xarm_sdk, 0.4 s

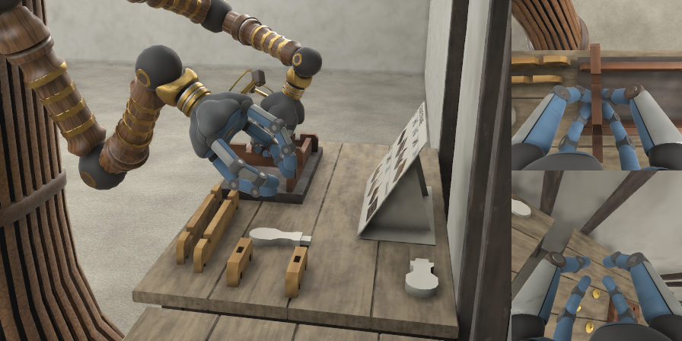R 680 -398 1122, 80 -21 -57, -25 -97 1, 40, tips 0 -30 179, 30 0 179, 0 30 178, -30 0 178. L 490 378 920, -42 0 -91, -64 70 30, 22, tips 0 21 177, 21 -2 176, 2 -20 176, -20 2 177. Base. Camera 883 -1448 1500, -21 92 -33, 97 22 0
right.set_servo_cartesian([680.2, -397.9, 1122.4, 178.6, -55.5, -13.0])
right.set_gripper_position(173)
right.move_thumb(0.0, -29.6, 178.6)
right.move_index(29.7, -0.1, 178.8)
right.move_middle(0.2, 29.8, 178.4)
right.move_ring(-29.6, -0.3, 178.5)
left.set_servo_cartesian([490.4, 377.7, 920.4, 161.7, -17.5, -131.9])
left.set_gripper_position(95)
left.move_thumb(0.0, 21.4, 176.5)
left.move_index(20.8, -2.3, 176.4)
left.move_middle(2.0, -20.1, 176.4)
left.move_ring(-20.3, 2.1, 176.6)
base.move(0.0, 0.0, 0.0)

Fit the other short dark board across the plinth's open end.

right.set_servo_cartesian([680.2, -398.0, 1122.4, 178.7, -55.5, -13.1])
right.move_thumb(0.0, -28.8, 178.1)
right.move_index(29.2, 0.6, 178.4)
right.move_middle(0.1, 29.4, 178.4)
right.move_ring(-29.5, -0.2, 178.4)
left.set_servo_cartesian([489.7, 376.8, 913.3, 162.2, -17.9, -133.1])
left.set_gripper_position(28)
left.move_thumb(2.0, 10.4, 170.7)
left.move_index(6.8, 10.5, 168.3)
left.move_middle(-10.1, -6.5, 168.8)
left.move_ring(-6.2, -10.6, 168.5)
base.move(0.1, 0.0, 0.0)
